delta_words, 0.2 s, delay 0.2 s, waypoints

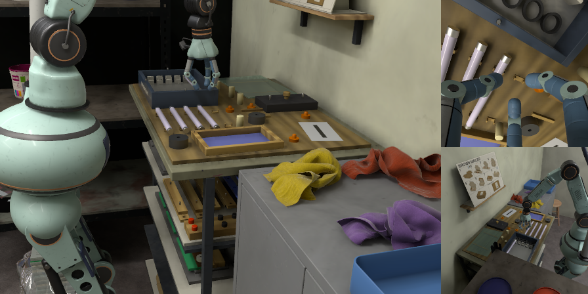R -37 395 1523, 8 100 3, 96 -8 28, 33, tips 0 -25 147, 21 12 146, -21 12 146. Base. Camera 495, 1 37 93, 100 -3 0

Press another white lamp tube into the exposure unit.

R right 15 down 10 near 80 tipnear 2 tipleft 4 open 1t500499500i499499500m501499500 B499499500
